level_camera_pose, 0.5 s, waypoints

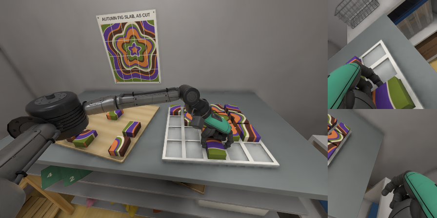R 471 165 135, 0 100 0, 31 0 95, 40, tips 15 9 124, 15 84 125, 6 44 74, -9 40 66, -21 39 60. L 162 351 297, 0 100 0, -99 0 11, 37, tips 15 -11 124, 15 -81 125, 7 -45 63, -10 -43 56, -22 -41 51. Base. Head 18 21. Camera 391, -3 53 85, 100 6 0
R618541284500600500531500595040t500500500i500500500m500500500r500500500l500500500 L540588324500600500401500511037t500500500i500500500m500500500r500500500l500500500 B500500500 E500500

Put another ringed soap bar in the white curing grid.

Rr500500499 L540587324500600500401500511041t500503500i500497500m500502509r500503508l500502505 B501500500
